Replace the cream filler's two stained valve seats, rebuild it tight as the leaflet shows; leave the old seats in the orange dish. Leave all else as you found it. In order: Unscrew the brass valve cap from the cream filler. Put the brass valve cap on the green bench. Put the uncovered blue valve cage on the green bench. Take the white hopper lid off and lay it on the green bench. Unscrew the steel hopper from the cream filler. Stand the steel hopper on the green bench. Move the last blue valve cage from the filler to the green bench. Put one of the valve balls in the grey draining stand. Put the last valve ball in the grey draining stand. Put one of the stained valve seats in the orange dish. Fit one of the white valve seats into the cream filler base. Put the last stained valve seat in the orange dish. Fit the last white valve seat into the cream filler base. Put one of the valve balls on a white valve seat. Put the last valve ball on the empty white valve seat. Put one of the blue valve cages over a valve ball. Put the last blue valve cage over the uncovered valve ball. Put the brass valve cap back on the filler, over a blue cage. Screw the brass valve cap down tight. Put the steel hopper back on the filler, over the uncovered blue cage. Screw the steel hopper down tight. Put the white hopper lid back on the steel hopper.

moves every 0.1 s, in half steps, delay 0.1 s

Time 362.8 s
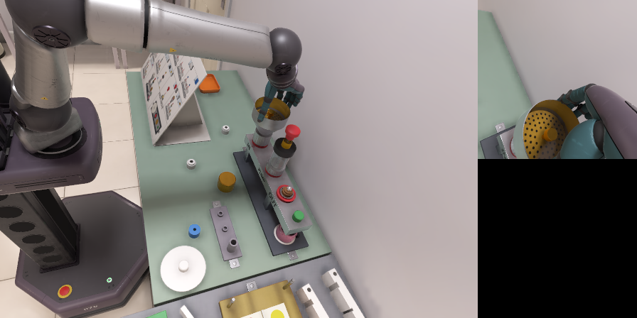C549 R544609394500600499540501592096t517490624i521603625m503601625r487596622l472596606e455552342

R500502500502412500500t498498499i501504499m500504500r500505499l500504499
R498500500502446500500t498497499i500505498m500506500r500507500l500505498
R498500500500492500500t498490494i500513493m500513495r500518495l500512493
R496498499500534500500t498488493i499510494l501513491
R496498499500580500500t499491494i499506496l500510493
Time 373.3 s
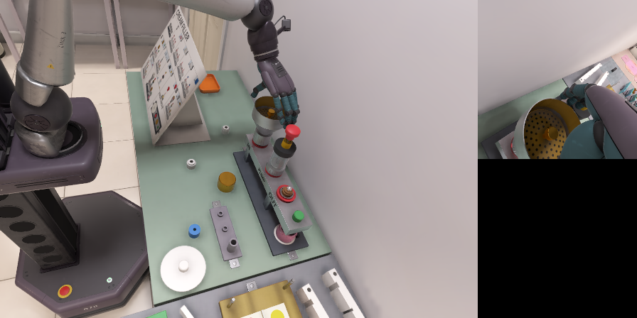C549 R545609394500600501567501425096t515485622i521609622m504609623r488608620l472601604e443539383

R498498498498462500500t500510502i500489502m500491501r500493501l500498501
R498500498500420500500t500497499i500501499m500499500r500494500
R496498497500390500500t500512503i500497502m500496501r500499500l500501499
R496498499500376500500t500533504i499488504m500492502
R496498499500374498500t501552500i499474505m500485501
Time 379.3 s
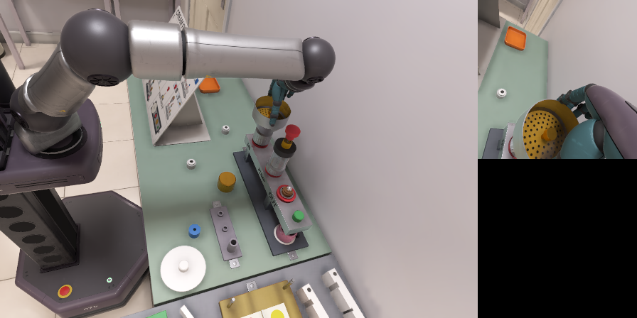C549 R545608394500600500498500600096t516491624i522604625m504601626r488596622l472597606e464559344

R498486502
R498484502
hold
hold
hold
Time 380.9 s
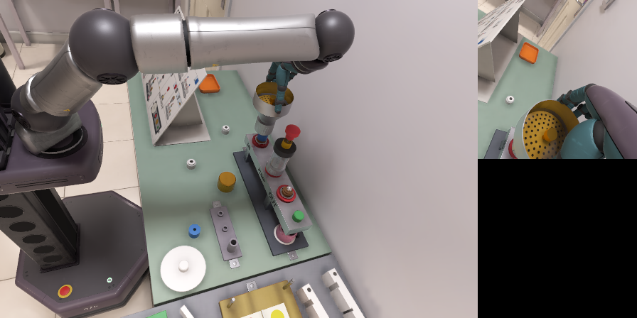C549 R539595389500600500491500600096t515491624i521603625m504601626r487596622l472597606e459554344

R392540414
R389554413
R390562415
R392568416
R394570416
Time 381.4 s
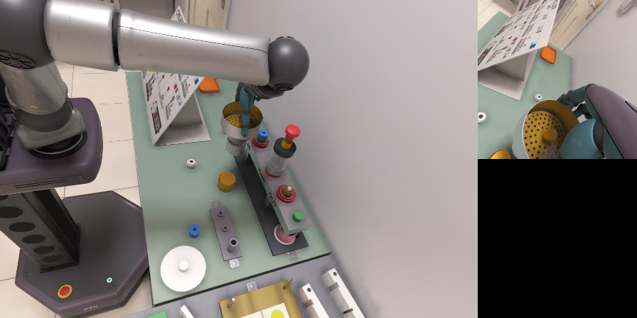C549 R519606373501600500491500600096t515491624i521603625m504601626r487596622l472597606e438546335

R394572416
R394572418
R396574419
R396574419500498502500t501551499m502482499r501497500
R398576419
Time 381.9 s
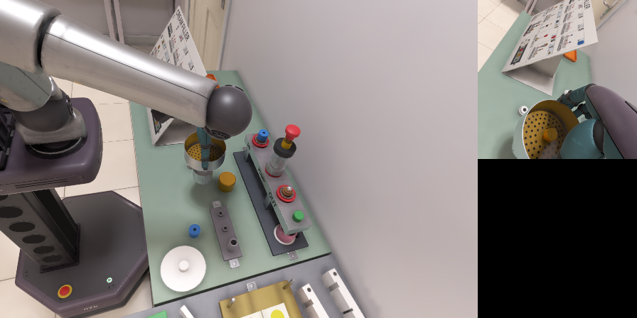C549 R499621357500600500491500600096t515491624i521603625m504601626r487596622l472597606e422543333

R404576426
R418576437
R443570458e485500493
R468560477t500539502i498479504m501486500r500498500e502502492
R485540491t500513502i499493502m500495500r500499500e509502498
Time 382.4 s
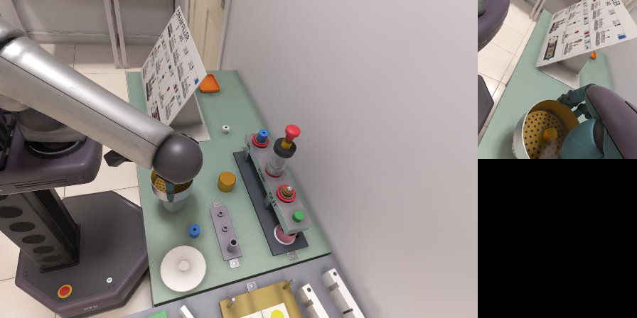C549 R485635345500600500490500600096t515492624i522604625m504601626r487596621l472597606e415543331

Rt500499500i500501500m500501500r500501500l500501500
Rt500497499i500503499m500503500r500503500l500503499
Rt501496499i500504498m500505499r500505500l500504498
R498502500500498500500t501489494i500513492m500514494r501519495l501510494
Ri500513491m500511495r501518494l501509494
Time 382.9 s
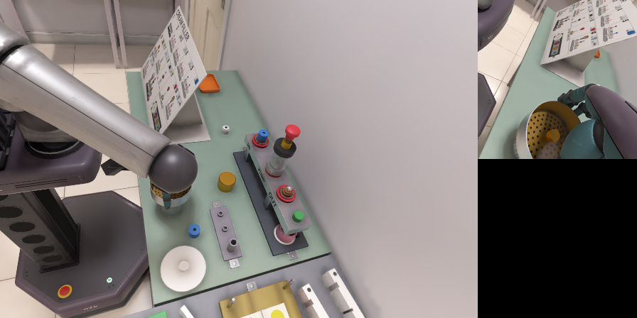C549 R484638345500600500490500599096t515485622i521609623m504608624r487604621l472602603e416543331

Rt500494496i500509494r501512495
Ri500501499r500503498l499504497
Ri500497502l499504497
hold
hold
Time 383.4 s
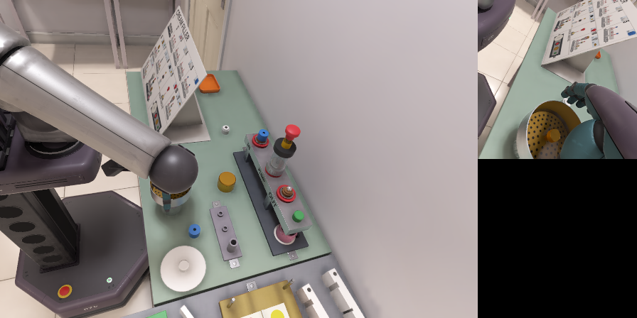C549 R484638345500600501489499599096t515479618i521615618m504616621r487616616l473606601e416543330

R500480502498502500500t500505503i500495503m500493504r500495503l499495503
R503462505498508500500t500511506i500490506m500487505r500489506l499489506
R521448518500518500500t500512506i500490506m500487504r500489505
R540446534500530500500t500512503i500488504m500488501r500489503l500489505
R561452553500540500500t500511501i500488502m500487500r500488501l500487502
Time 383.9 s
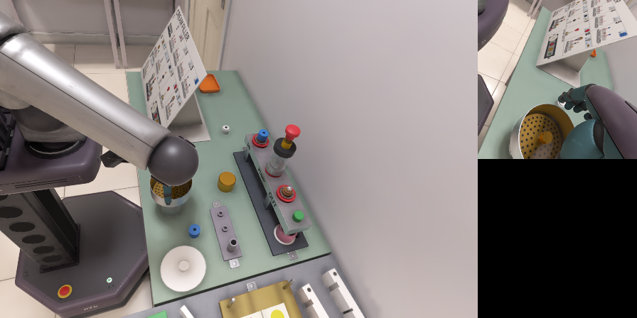C549 R487632347500600500496500600096t515491624i521604625m504602625r488604621l473593608e415541335

R573462563500546500500i500488500m500488500r500488500l500487501
R582470569500550498500t500502500i500493499m500487500r500488500l499491500
R584474571500550498500t500502500i500492499m500488500r500488500
R585476574500550498500t500513500i500488500m500488500r500488500
R587478574500550498500t500513500i500488500m500495500r500488500
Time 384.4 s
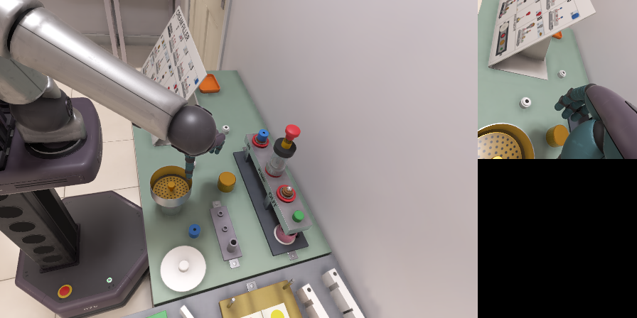C549 R502626360500600500527500596069t515501624i521587625m504582625r488585622l472579609e418538341

R587482574500550498500t500512500i500489500m500495500r500495500
R587484574500552498500t500510500i500495500m500497500r500496500
R587486574502552498500t500504500i500497500r500498500
R587488574500550498500t500504500
R587490574500550498500i500498500m500499500
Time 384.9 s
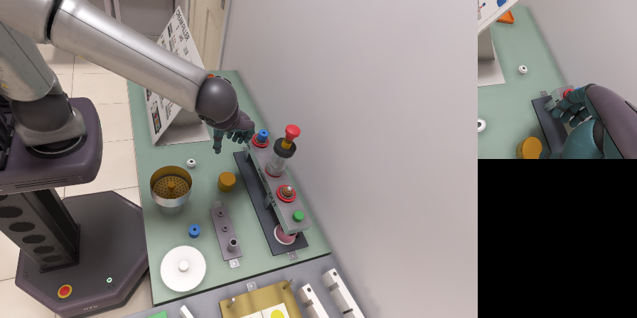C549 R519623374500600500558500582047t515515624i521577625m504577625r488577622l472579609e425537347

R587492574500550498500t501508500i500495500m500498500
R587494576500550498500t500503500i500498500m500499500
R587498576500550498500t500501500i500501500
R585506574500550498500t500497500m500501500
R580516569500548498500t500498500
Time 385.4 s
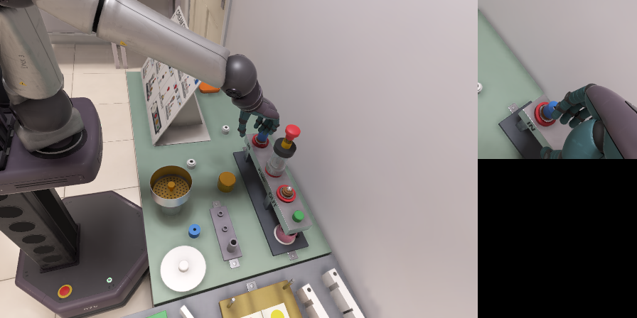C549 R536622388500600500581500558042t515518624i521575625m504576625r488577622l472579609e435538355

R561534553500540498500
R540548534498530498500
R519554516498518500500
R507550505t500506500i500494500m500494500r500494500l500495500
R500534500t500512500i500488500m500488500r500488500l500489500
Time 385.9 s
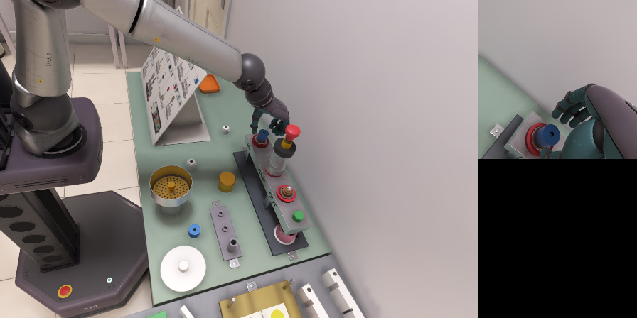C549 R544630395500600500591500541042t515518624i521575625m504575625r488576622l472578609e443540362

R498520500t500512500i500488500r500488500l501489500
Rt500511500i500489500m500488500r500488500l501488500
Rt500499500i500499500m501500500r500494500
Rt500506498i500497499m500500499l500496500
Rt501514495i499495497m500499498
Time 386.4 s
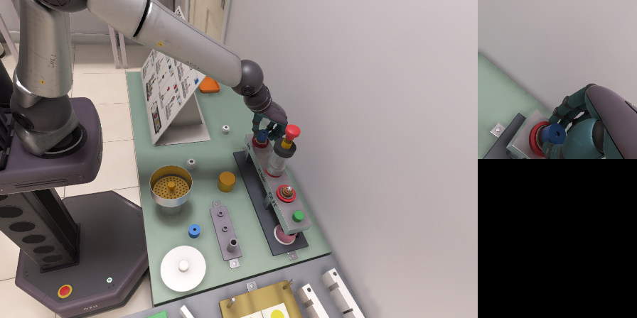C549 R544633395500600500591500541025t515526625i521565626m504566625r488561622l473563609e445540362

Rt501518494i499493497m500496498
Rt501515496
R498496498t501515496i500491498m500494499r500499500l500499500
R498480498
R496460497
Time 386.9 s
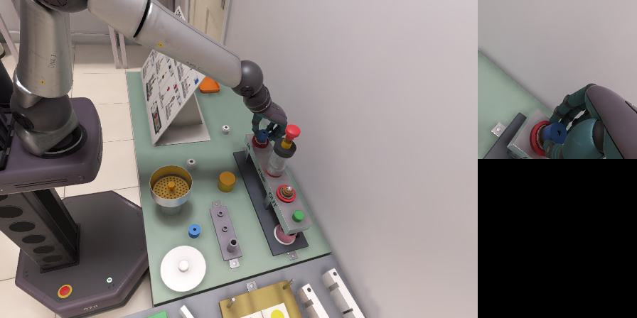C549 R544632395500600500591500541022t515529624i522564625m504567625r488560622l473563609e444540362

R489444496500498498500m501494498
R475442491500494498500
R445464479500488500500
R415496465502484500500
R398538460500480500500
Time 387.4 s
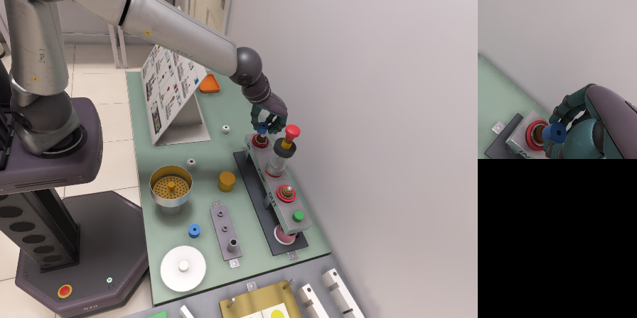C549 R538625393500600500589500545021t515529624i522564625m504567626r488560622l473562609e436537361

R393572463500478500500
R400596468500478500500
R409608474500478502500e494512436
R427606478500480502500e514522427
R446602485500482500500e531530425
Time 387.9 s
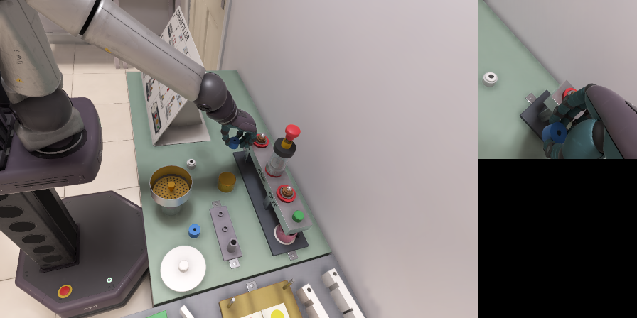C549 R520641386500600500582500557021t515529624i522564625m504567626r488560622l473562609e430537352

R467604492500482500500e551544424
R480610496500482500500e567556426
R490598498500486500500t501514496m500493497e567554438
R494578499t501511497i499494498m500494498e556546454
R496546499t500504499i500498499m500498499e534528474
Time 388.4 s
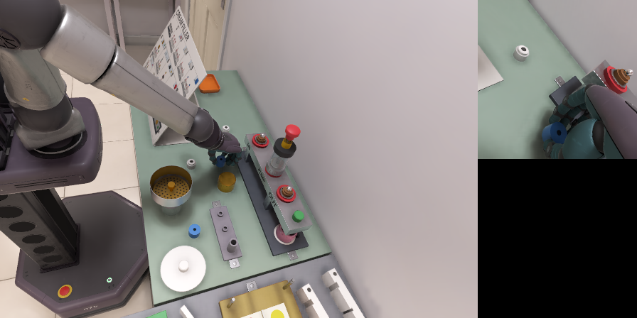C549 R516660385500600500575500566021t516529624i522564625m504566625r488560622l473562609e441546338

R498524500500498500500t500499500i500501500m500501500r500501500l500501500e519516487
Rt500497500i500503500m500504500r500504500l500504500e507506495
Rt500495500i500505500m500505500r500506500l500506500
Rt500489500i500512500m500510500r500515500l499515500
Rt500491500i500510500m500507500r500512500l500512500
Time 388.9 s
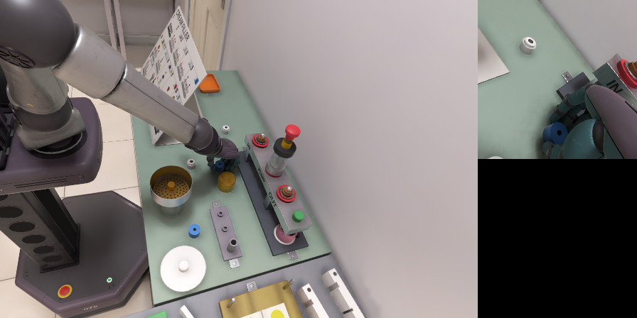C549 R516664385500600500575500566034t515523624i522571625m504572626r488567622l472569610e443548337

Ri499506500r500510500l500510500
hold
R498496500
R498480500
R496458499
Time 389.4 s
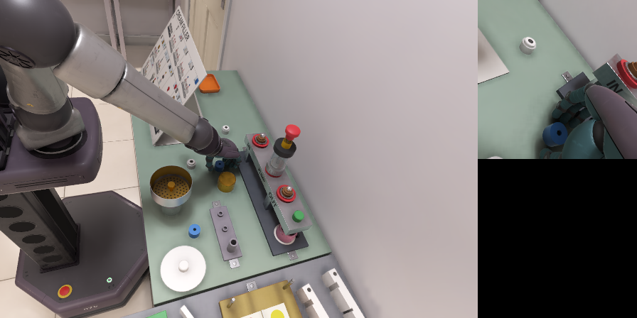C549 R516663385500600500575500566045t515517624i521577625m504577625r488577622l472579610e443548337

R489432496
R479414494
R471414492
R469426492
R477452493
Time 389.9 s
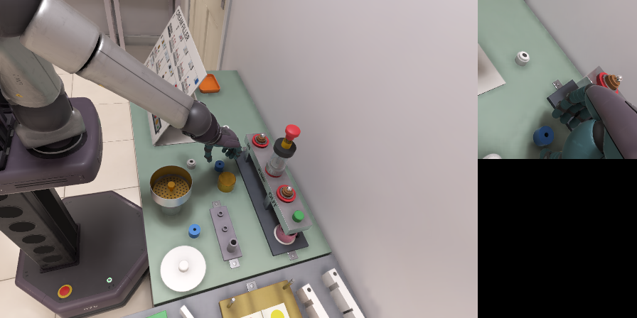C549 R513649384500600500575500566045t515517624i521577625m504577625r488577622l472579610e431540342

hold
hold
hold
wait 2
Rt500497501i500504501m500495498r500499499
Rt500489502i498514502m501480487r500486494l501496500
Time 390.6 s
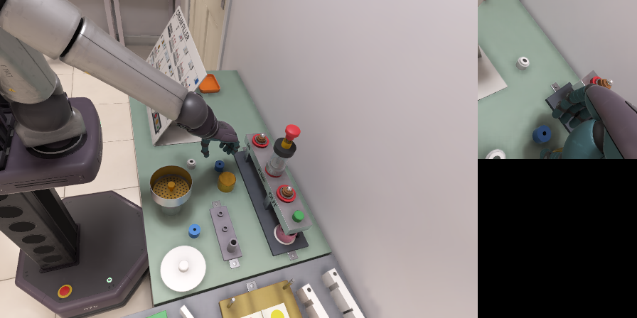C549 R511646384500600500575500566045t515516624i521577625m504576625r488577622l472579610e427539344

Rt500479501i496523500m501472471r501470478l504475491
Rt500476498i495524497m502473458r502467459l507460470
Rt500482497m501486463r503479455l505467455
Rt500490498m500495479r502492470l503485460
Rm501498493l500498480
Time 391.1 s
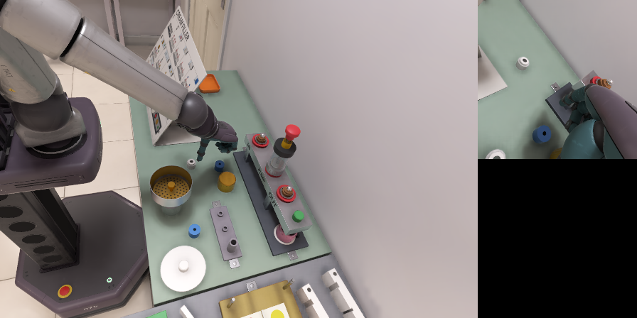C549 R511646384500600500575500566070t515489623i516605624m506544577r490541573l479538567e427539344

Rm501500497r500499494l501500494
Rr500500496l500501497
Rl500500498
Rl500500499
Rt500501501i500498501
R504490503500502500500t500511501i499483499l500501500
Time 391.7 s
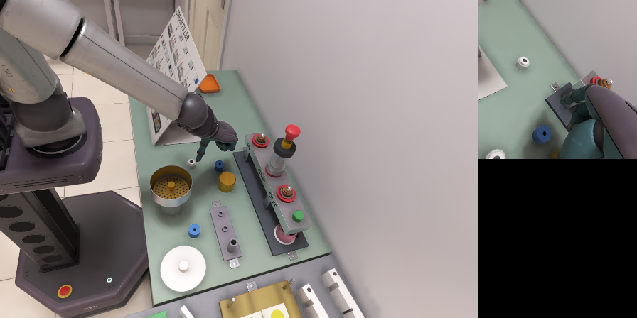C549 R511646384500600500575500566072t515488623i516605624m507544574r490540567l479538560e427539344

R512478511500504500500t500512501i499482498
R521464518500508500500t500514501i500486496
R530452524500512500500i501487484
R536448525500514498500i501489485
R539446528500514498500t500500497i501490488
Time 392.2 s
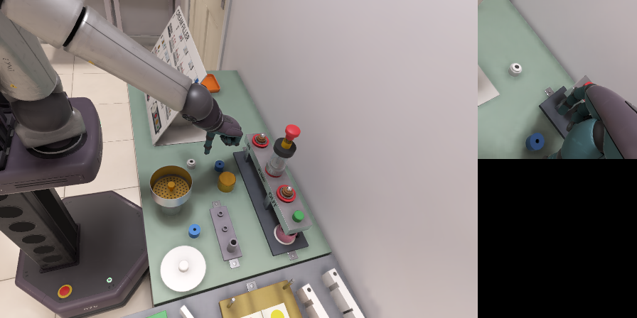C549 R515640387500600500578500562041t515504625i516578611m507544574r490540567l479539560e427537349

R543450529500514498500t500504494i501491497
R547454530500512500500t501510486i501495500
R552458528500514500500t501511483i501495500
R555462529500514500500t500510487i500495500
R558466528500514500500t500509494i500496500
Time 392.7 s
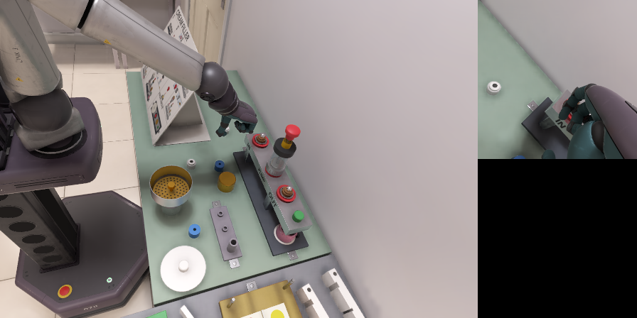C549 R525631392500600500584500555025t516516608i517569608m507544574r490540567l479539560e429536356

R560468526500514500500t501510498i500497500
R563474520500514500500t500502499i500498499r500500499l500500499
R567480513500514498500t500501499i501496498m500500497r500500497l500500497
R567492503500514498500t500502500i500499500m499500500r500500499l501500500
R565504490500514498500i500501501r500500501
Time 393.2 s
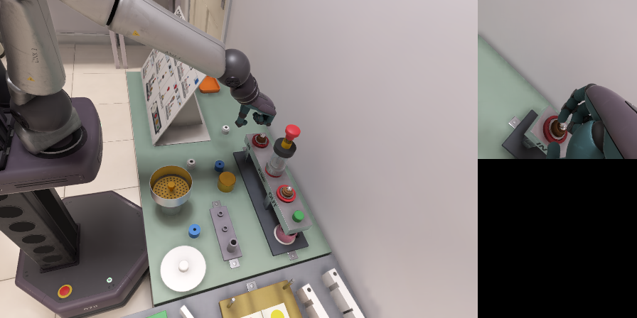C549 R537627396500600500588500547016t516523606i518564607m506544573r490540565l479539558e437537360

R554522484500512500500t501504500m500500502
R540540485500510500500t500501500i500499500r500500501
R522550490t500503499i500496498m500500497r500500498l500500498
R511550496t500501500i500499500m499500500r499500500l500499500
R503540496t501505500i501495500m500500501
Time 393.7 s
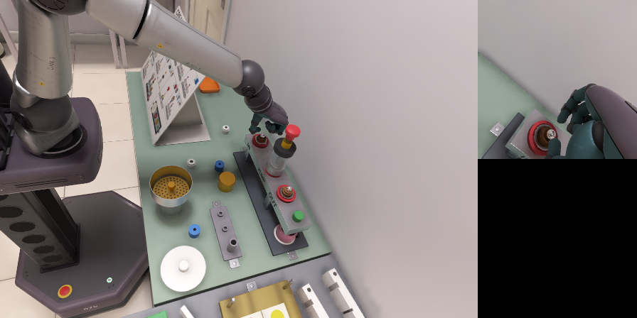C549 R545634394500600500591500542011t517528606i518563607m506544573r490540565l479539559e446541360

Rm500500502r500500501l500500501
Rt500504500i500495500
Rt500503500i500495500
Rt500503500i500495500
Rt500498500i501495500
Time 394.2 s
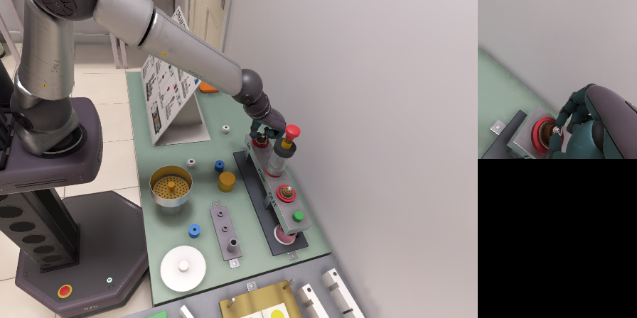C549 R545637394500600500591500542003t517533606i518558608m506543574r490540566l479539560e447542359

Rt500499499i500499499
Rt500502499i500497498m500500498r500501498l500500498
R498500500500498500500t500503499i500497498m500500497r500500497
Rt501504499m500500497l501500497
Rt500503499i501496498m500500497r500500497
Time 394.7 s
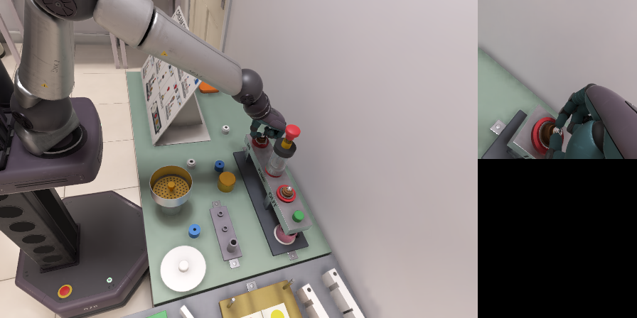C549 R545637394500600500591500542002t518533606i518557608m506544572r490540564l479539558e447542359

Rm500500497r500500497l501501497
Rm500500497r500500497
Rm500500497r500500497l500500498
Rm500500497l500500498
R496488499
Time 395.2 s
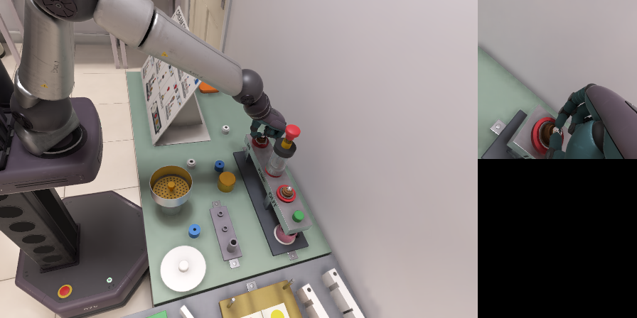C549 R545637394500600500591500542002t518533606i519557608m506544567r491540560l479540554e447542359

R494470497m500501497r499501498
R478458490
R454458477500498500500l500501499
R427474455
R405498435500496500500r500502499
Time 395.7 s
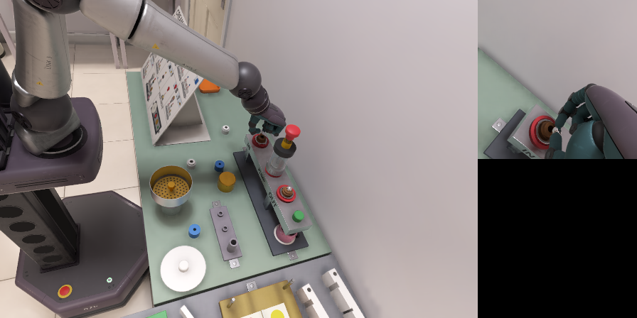C549 R540631392500600500590500543003t518533606i519557608m506545564r490541558l478541552e440539358

R405524414500496500500
R418548398500494500500
R441564387500494500500
R458574380500494500500
R469576376
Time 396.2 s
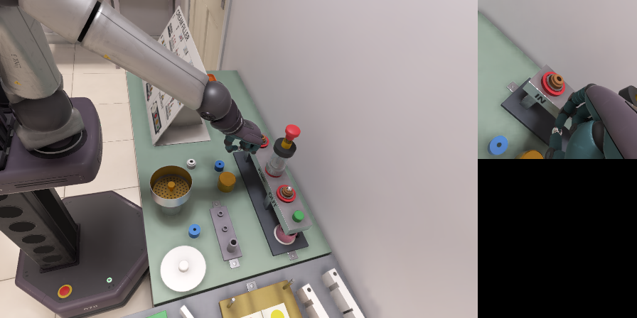C549 R526639373500600500589500546003t518533606i519557608m506545564r490542557l478541552e430538348

R474576373500496500500
R476576373500494500500
R476576373
R479576388500494500500
R484576415
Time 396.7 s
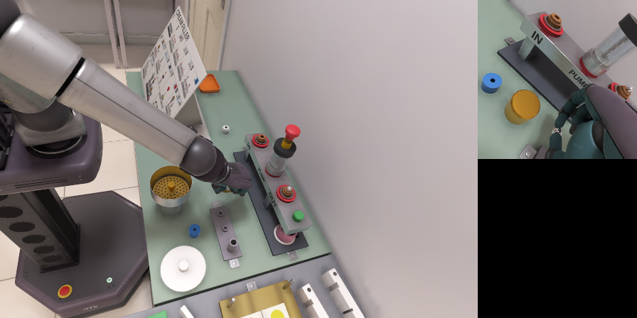C549 R521654349500600500587500549003t518533606i519557608m506545564r490542557l478541552e430547329

R490568447
R493556474
R496538489t500501499i500498499
Rt500499500i500501500
Rt500497500i500503500
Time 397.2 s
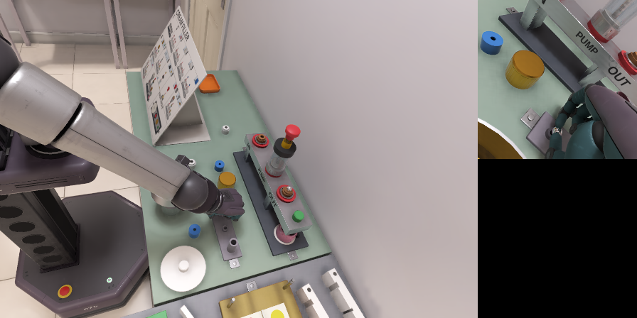C549 R520664342500600500587500550003t518533606i518558608m506545564r490542557l478541552e432554321

Rt500495501i500504500
Rt500494501i499508500m500499503r500500502l500500502
Rt500498500i499505500m500499506r500499504l500499504
Rm500499507l500499503
Rm500500506
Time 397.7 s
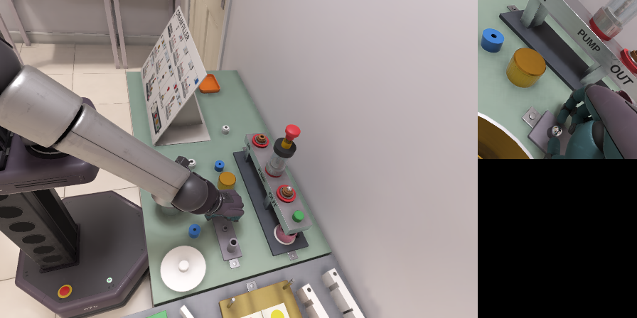C549 R520665342500600500587500550011t518528607i518565608m506543570r490541561l478540555e433554320

Rt500500499i500501500m500500504r500500502l500500502
R500486502t500499500
R500468502500498500500r500500502
R514442503m500500501r500500502l500500502
R533418507500496500500r500500502
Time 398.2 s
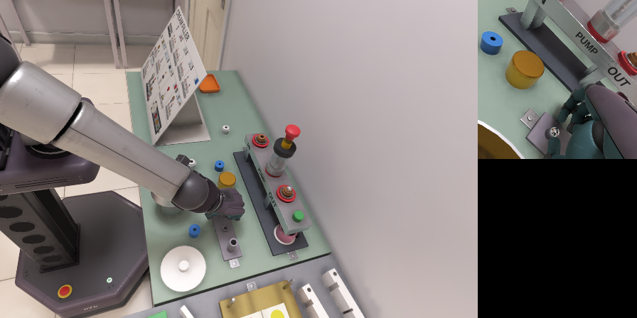C549 R521661342500600500587500550012t518528607i518566608m506543574r490541563l478540558e432552322

R561402510500494500500l501500501
R583396514500494500500r500499501
R595396514500492500500r500499501l501499501
R601396514500492500500
R606398512500492500500r500500501
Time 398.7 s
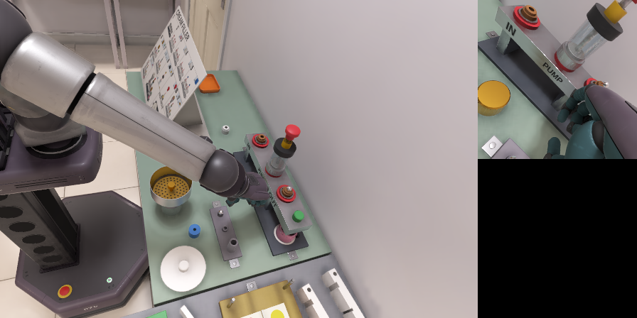C549 R535643344500600500584500554012t518528607i518566608m506543574r490540565l479539559e437549330

R609402515500494500500r500500501
R609420517500494500500
R604448522500494498500
R586484521
R560518516500496498500
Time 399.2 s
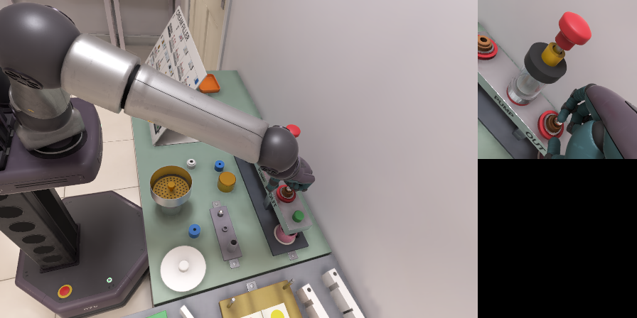C549 R556629347500600501582500557012t518528607i518566608m506543574r490540566l479539560e450554333

R535540509
R515548505t500501500i500498500
R504538503t500505500i501494500
R500524502
Ri501494500
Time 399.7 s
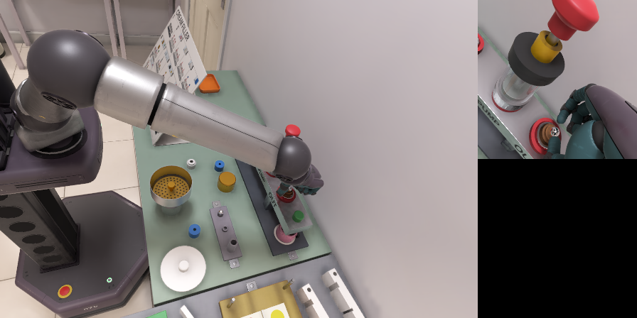C549 R560636349500600501581500558006t518531607i518561608m506543574r490540566l479539560e456559332

R498502500500498500500t500502500i500494500
Rt500502500i500494500
Rt500497500i500497500
Rt500500499i501498498m500500499r500500499l500500499
Rt500502498i501497497m500500497r500500497l500500497
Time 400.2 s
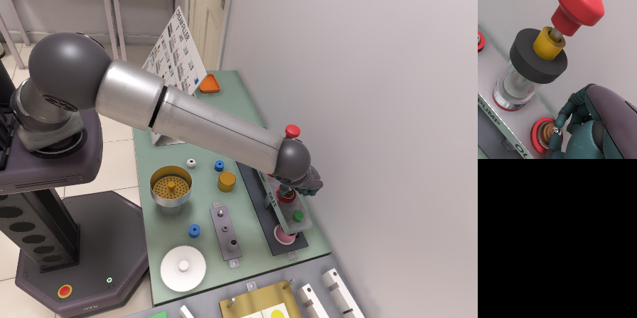C549 R561637349500600501581500559004t518531607i519557609m506543574r490540566l479539560e456559332

Rl501500497
Rt500504498i500496498m500500497r500500497
Rt500502499i500495498m500500497r500500497l501501497
R498498502m500500497
Ri501495498m500500497r500500497
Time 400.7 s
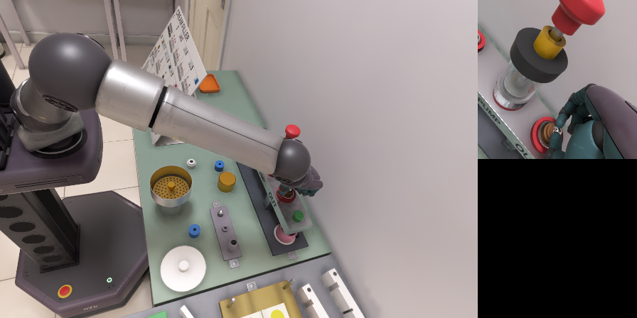C549 R561637348500600501581500559002t518533606i518557608m506543569r490540561l479540555e456559332

Rm500500497r500500497l500500498
hold
R498488502m500501498r500501498l500501498
R496472501
R485460495498498500500
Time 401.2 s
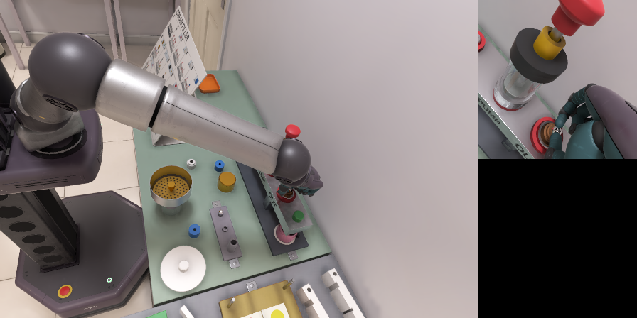C549 R560636348500600501581500559002t518533606i519557608m506544566r490541558l479541552e456559332

R468458488498494500500m500500499r499501499
R440476474500492500500
R414506463500490500500
R399538456500488500500
R397566455500486500500
